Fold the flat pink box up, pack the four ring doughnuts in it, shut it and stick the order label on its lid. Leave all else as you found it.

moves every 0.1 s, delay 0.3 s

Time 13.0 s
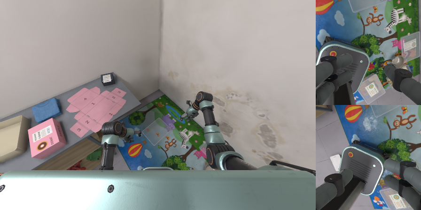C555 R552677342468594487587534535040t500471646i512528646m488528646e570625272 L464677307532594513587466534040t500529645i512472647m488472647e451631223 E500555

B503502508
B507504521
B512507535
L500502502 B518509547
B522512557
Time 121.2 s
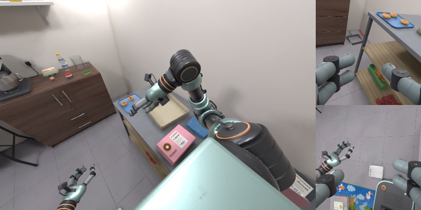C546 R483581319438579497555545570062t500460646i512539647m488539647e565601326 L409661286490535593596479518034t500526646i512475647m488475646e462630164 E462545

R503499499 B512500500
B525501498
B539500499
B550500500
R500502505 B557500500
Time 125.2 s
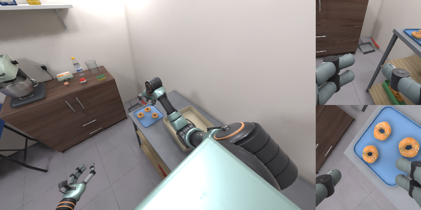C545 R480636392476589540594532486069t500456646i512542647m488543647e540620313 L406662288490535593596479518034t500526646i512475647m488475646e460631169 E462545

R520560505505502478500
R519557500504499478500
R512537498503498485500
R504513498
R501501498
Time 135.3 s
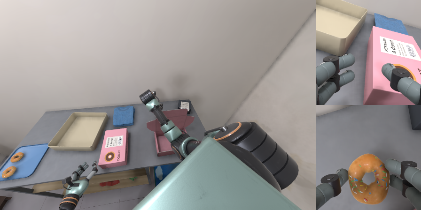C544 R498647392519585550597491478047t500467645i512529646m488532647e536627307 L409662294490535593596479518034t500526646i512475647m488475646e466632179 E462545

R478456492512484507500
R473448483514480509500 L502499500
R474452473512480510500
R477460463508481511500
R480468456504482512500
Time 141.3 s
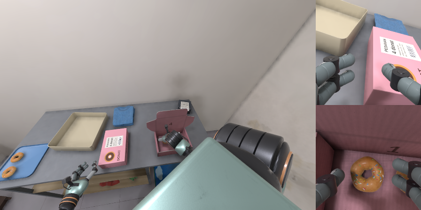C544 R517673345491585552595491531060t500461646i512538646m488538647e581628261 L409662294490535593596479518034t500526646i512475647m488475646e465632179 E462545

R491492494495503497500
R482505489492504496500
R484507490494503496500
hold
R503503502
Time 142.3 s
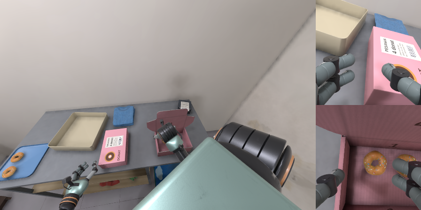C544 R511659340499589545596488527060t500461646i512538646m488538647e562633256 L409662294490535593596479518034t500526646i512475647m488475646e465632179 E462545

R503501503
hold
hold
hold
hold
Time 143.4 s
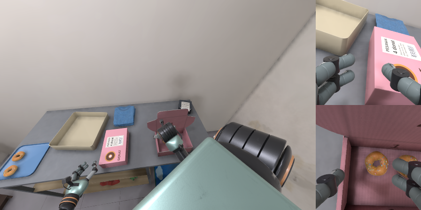C544 R511658339498589545596488527060t500461646i512538646m488538647e562633256 L409662294490535593596479518034t500526646i512475647m488475646e465632179 E462545

B498492573
B499491579
B499493580
R503499496 B500494579
R501501501 B500494578
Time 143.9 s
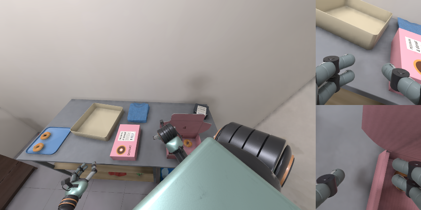C545 R511659336498590545596488527060t500461646i512538646m488538647e560632247 L409663290490536593596479518034t500526646i512475647m488475646e465632171 E462545

B501494573
B501494566
R503501500 B500495556
B499495546
B499497534
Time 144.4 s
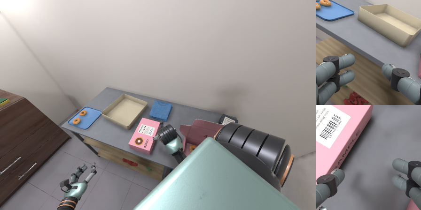C545 R511658335498589545596488527060t500461646i512538646m488538647e558632247 L408662290490535593596479518034t500526646i512475647m488475646e464632172 E462545

R501498491500500500500 B500498521
B500499510
R500502500 B502497512
B506492526
B510485544
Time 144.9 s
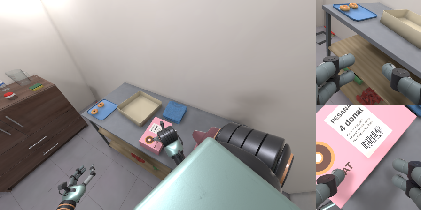C546 R511658331498589545596488527060t500461646i512538646m488538647e554630238 L408661286490535593596479518034t500526646i512475647m488475646e463630165 E462545

B512480557
B513478565
B515476571
B515476571
B514477568
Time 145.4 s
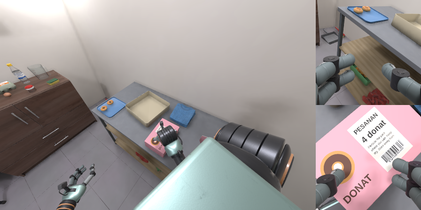C546 R511658332498589545596488527060t500461646i512538646m488538647e555630239 L408661286490535593596479518034t500526646i512475647m488475646e463630165 E462545

B512481558
B509486545
B506491529
B503497512
B507500502
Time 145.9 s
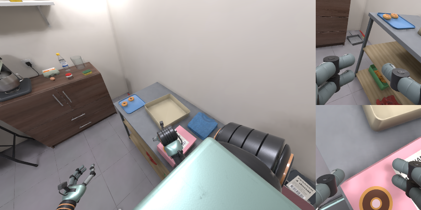C546 R511658331498590545596488527060t500461646i512538646m488538647e554630238 L408661286490535593596479518034t500526646i512475647m488475646e463630165 E462545

B517501498
B530500499
B542500500
B553500500
B561500500
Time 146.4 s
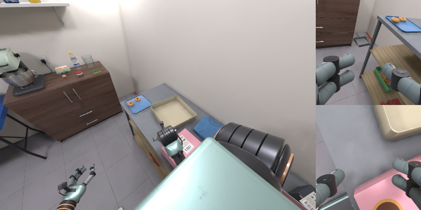C545 R510657332498589545596488527060t500461646i512538646m488538647e553630240 L408661287490535593596479518034t500526646i512475647m488475646e462630167 E462545

B564500501
B568500501
B568500500
B567500500
B563501500
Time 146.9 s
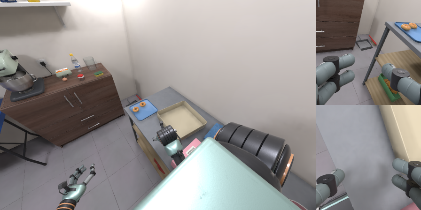C546 R510658332498589545596488527060t500461646i512538646m488538647e554630238 L408661286490535593596479518034t500526646i512475647m488475646e463630165 E462545

B555501500
B548500500
B539500500
B529500500
B515500500
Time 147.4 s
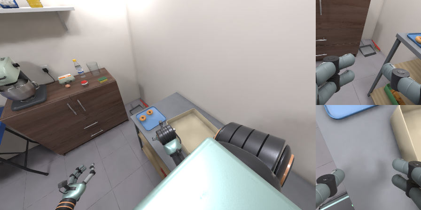C545 R507657335498589545596489527060t500461646i512538646m488538647e548631247 L405661290490534593596479518034t500526646i512475647m488475646e457631173 E462545

hold
hold
hold
hold
hold
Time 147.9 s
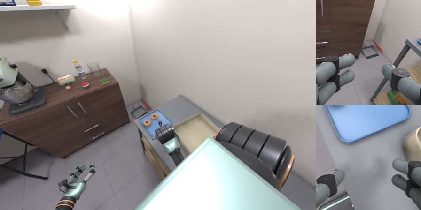C545 R508658335498590544596488527060t500461646i512538646m488538647e550631245 L405662290490535593596479518034t500526646i512475647m488475646e459631171 E462545

hold
hold
hold
hold
hold
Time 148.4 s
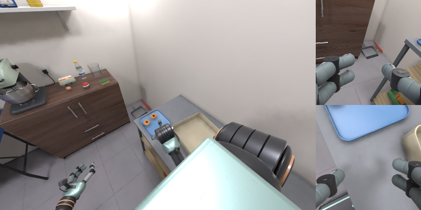C545 R507658336498590545596488527060t500461646i512538646m488538647e549631246 L405662291490535593596479518034t500526646i512475647m488475646e458631173 E462545

R486515512496507501500t500496500i500504500m500504500
R471529525493514503500
R461532535491518504500
R460526538492518504500
R461518541492518504500
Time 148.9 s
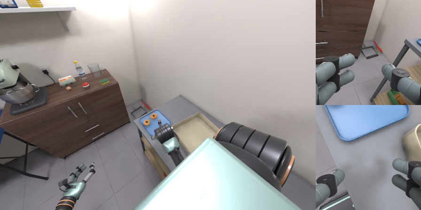C545 R505660338499590543596489524061t500460646i512539646m488539647e547632250 L404662291490535593596479518034t500526646i512475647m488475646e457631173 E462545

R464512543493519504500
R467506547494520503500
R471502551495521503500
R478497555496523502500
R487495554498524501500
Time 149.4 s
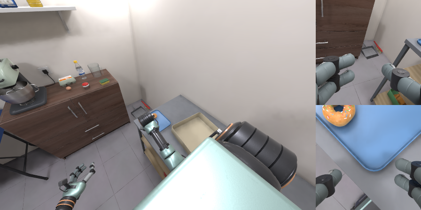C545 R485673357505596529600497492068t500457646i512542646m488542647e530633279 L405662291490535593596479518034t500526646i512475647m488475646e457631173 E462545

R495496535499516501500
hold
R502499499
hold
R500499499500500500500
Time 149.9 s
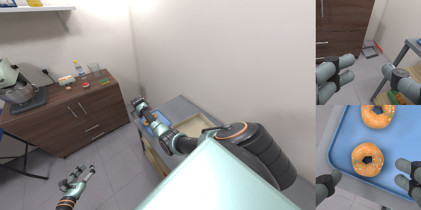C545 R475673382512597519590498456068t500457646i512542646m488542647e517619307 L405662290490535593596479518034t500526646i512475647m488475646e458631172 E462545

hold
R500505500t500498500i500502500m500502500
R502517502
R503526502
R503530502
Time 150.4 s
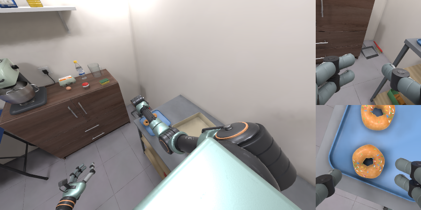C545 R475673382512597519590498456068t500457646i512542646m488542647e517619308 L405662290490535593596479518034t500526646i512475647m488475646e458631173 E462545

R502526501
R501519501
R500510500
hold
R501500498500501500500
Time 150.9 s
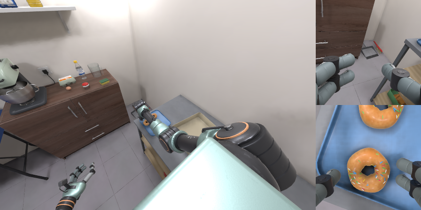C545 R476685383512598519590498456071t500455646i512543646m488543647e517618309 L405662290490535593596479518034t500526646i512475647m488475646e458631172 E462545

Rt500503500i500497500m500497500
Rt500512500i500488500m500488500
Ri500488500m500488500
R500500499t500511500i500488500m500488500
Rt500501500i500499500m500501500
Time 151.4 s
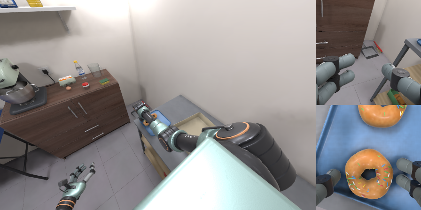C545 R476688384512597519589498455071t500456646i512543646m488543646e516618310 L405662290490535593596479518034t500526646i512475647m488475646e458631173 E462545

Rt500504499i500497499m500501500
Rt500505499i500496499m500499500
Rt500506499i500494499m500497500
hold
Rm500496500
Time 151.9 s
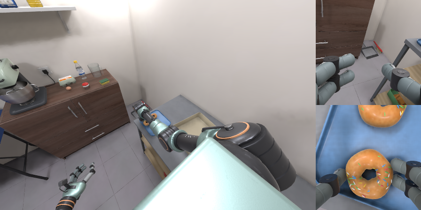C545 R476688384512597519589498455054t500465646i512536647m488536646e516618310 L405662290490535593596479518034t500526646i512475647m488475646e458631173 E462545

Ri500494499
R501499499t500505499
R501492499
R501482499
R500470500
R500462500
R500449501
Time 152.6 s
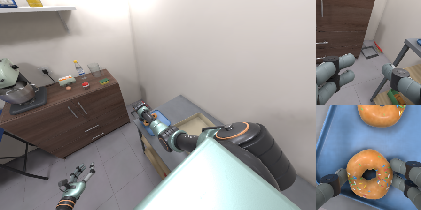C545 R476687383512597519589497455052t500466645i512534646m488535646e516618310 L405662290490535593596479518034t500526646i512475647m488475646e458631172 E462545

R499439502
R500434501
R501435498500500500500
R502455497
R502482498
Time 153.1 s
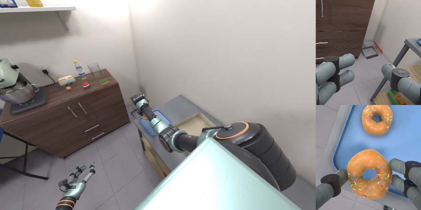C545 R476665384512597519589498455051t500467645i512534646m488534646e517618310 L405662290490535593596479518034t500526646i512475647m488475646e458631172 E462545

hold
hold
hold
hold
R500498499
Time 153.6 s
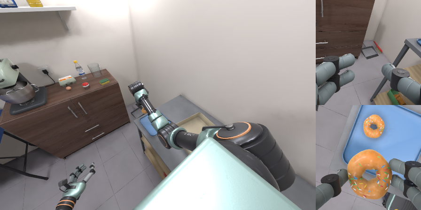C545 R476647384512597519589498455050t500467645i512533646m488534646e515615313 L405662290490535593596479518034t500526646i512475647m488475646e458631173 E462545

hold
R500498499
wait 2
B498500500
B490500500
B479500500
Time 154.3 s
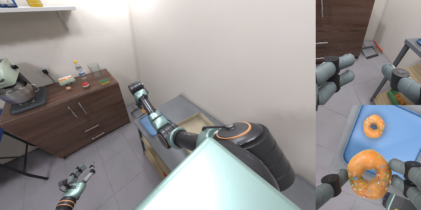C545 R476647384512597519589498455050t500467645i512533646m488534646e515615313 L405662290490535593596479518034t500526646i512475647m488475646e458631172 E462545

Rt500505500i500495500m500497500 B466500499
B454499499
B444499499
B439499500
B434500499
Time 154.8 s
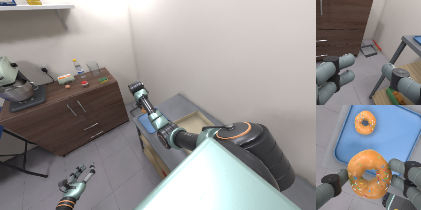C545 R477647382512598519589498455049t500467645i512533646m488534647e515615313 L406662289490535593596479518034t500526646i512475647m488475646e458631172 E462545

B431499499
B427499499
B433499499
B437500499
B445500499
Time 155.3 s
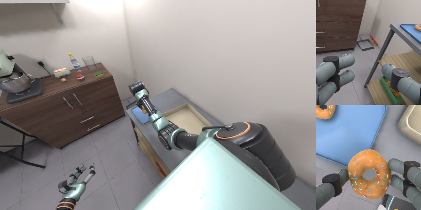C546 R480649378513598518589496455049t500468646i512533647m488534647e521616305 L409663285491536593596478518034t500526646i512475647m488475646e463630165 E462545

B455499500
R495505505 B466499500
B478500499
B488500499
B496502494
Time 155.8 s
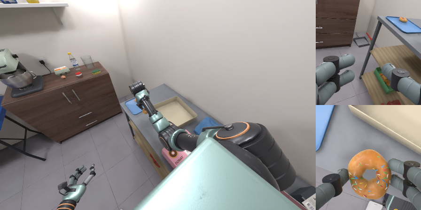C546 R479647380512597519589498455048t500468646i512532647m488534647e519618308 L408661287490535593596479518034t500526646i512475647m488475646e461630167 E462545

B497507482
B495513465
B491518449
B489522438
B488526430
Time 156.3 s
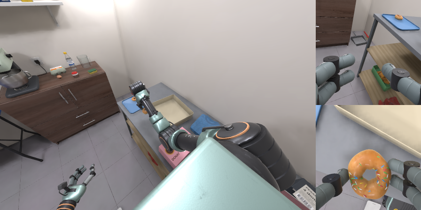C546 R479647379512598519589498455048t500468646i512532647m488534647e520618306 L408661286490535593596479518034t500526646i512475647m488475646e464630164 E462545

Rt500506499i500494499m500496499 B488527428
B489525431
B490522437
B492518449
B494512464
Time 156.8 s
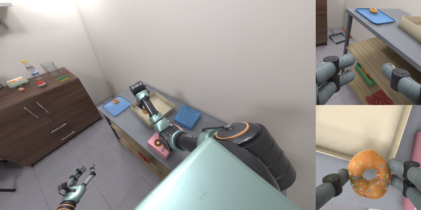C546 R479647379511597519589498455048t500468646i512532647m488533647e519618308 L408661286490535593596479518034t500526646i512475647m488475646e465630165 E462545

B497506482
B499502491
B501501487
B501502473
B501504458
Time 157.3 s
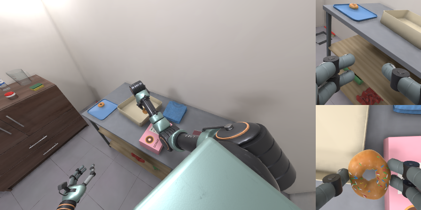C546 R479647379512597519589498455047t500468646i512532647m488533646e521618306 L408661286490535593596479518034t500526646i512475647m488475646e463630165 E462545

B501505446
B501506435
B500506426
B499506422
B501506419
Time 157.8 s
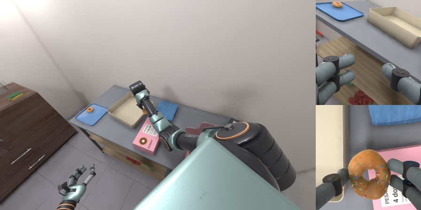C545 R479646380512597519589498455047t500468646i512531646m488533646e519618308 L409661287490535593596479518034t500526646i512475647m488475646e465631166 E462545

B503507420
B504508423
B504508427
B503507436
B502506446
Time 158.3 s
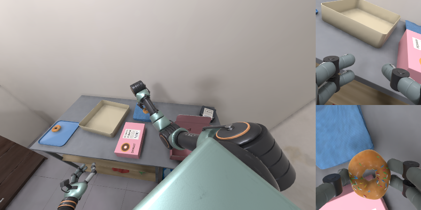C545 R480647383512597519589498455047t500468646i512531646m488533646e518617311 L408662289490535593596479518034t500526646i512475647m488475646e465632170 E462545

B500504457
B500503470
B501501483
hold
hold
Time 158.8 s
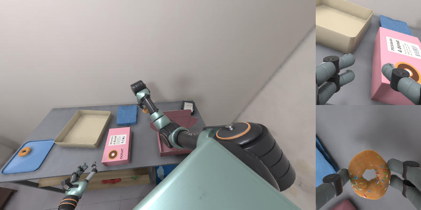C544 R480646387512597520589498455047t500468646i512531646m488533646e522617319 L409662294490534593596479518034t500526646i512475647m488475646e466632179 E462545

hold
hold
R502501500
hold
hold
